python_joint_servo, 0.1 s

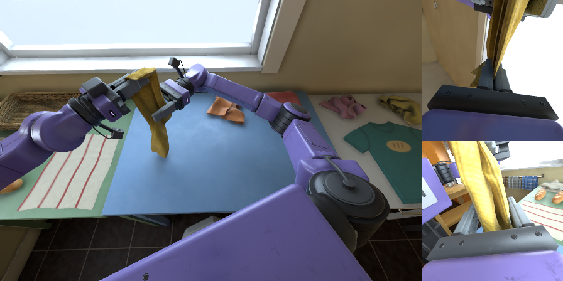R joints 65 34 116 82 130 86 -106, 489 5 1086, -40 92 0, 92 40 0, 60. L joints 93 58 92 124 103 -1 172, 497 -7 1189, 41 -91 7, 91 41 -1, 8. Torso joints 731. Base. Head -24 57. Camera 114 -28 1433, 49 -22 -84, -41 -91 0
right.servo_j([1.132, 0.595, 2.032, 1.437, 2.275, 1.495, -1.856])
right.gripper.move(0.060)
left.servo_j([1.625, 1.009, 1.604, 2.160, 1.794, -0.021, 3.002])
left.gripper.move(0.008)
torso.move(0.731)
base.move(0.000, 0.000, 0.000)
head.move(-0.419, 1.002)

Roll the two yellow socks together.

right.servo_j([1.132, 0.601, 2.033, 1.435, 2.274, 1.504, -1.862])
left.gripper.move(0.000)
